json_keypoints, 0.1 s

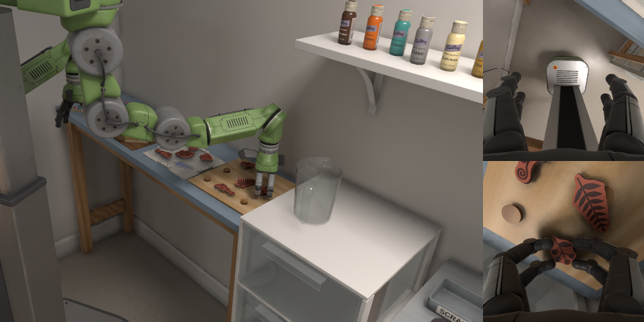R 403 -557 15, 0 0 -100, 97 25 0, 25, tips 18 -21 131, 18 20 131, -18 20 131, -18 -20 131. L 315 46 149, 0 0 -100, 0 -100 0, 126, tips 18 74 147, 18 -74 147, -18 -74 147, -18 74 147. Base. Camera -806 -842 784, 84 26 -47, 33 -94 7
{"right": {"points": [403.1, -556.8, 135.4, 381.1, -562.6, 15.4, 425.1, -551.4, 15.4], "thumb": [18.4, -21.1, 131.0], "index": [18.4, 20.2, 130.8], "middle": [-18.4, 20.3, 131.5], "ring": [-18.4, -20.4, 131.5]}, "left": {"points": [314.9, 45.4, 268.7, 314.7, -27.5, 148.6, 314.8, 118.6, 148.8], "thumb": [18.4, 74.0, 146.6], "index": [18.4, -74.1, 146.5], "middle": [-18.4, -74.1, 146.5], "ring": [-18.4, 74.1, 146.5]}, "base": [0.0, 0.0, 0.000]}

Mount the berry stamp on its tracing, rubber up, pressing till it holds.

{"right": {"points": [403.0, -556.8, 134.9, 382.0, -562.2, 14.9, 424.0, -551.6, 14.9], "thumb": [18.4, -21.1, 130.0], "index": [18.4, 18.2, 129.8], "middle": [-18.4, 17.3, 129.5], "ring": [-18.4, -17.4, 129.5]}, "left": {"points": [315.0, 45.5, 268.7, 314.8, -27.4, 148.6, 314.8, 118.7, 148.8]}, "base": [0.1, -0.2, 0.000]}
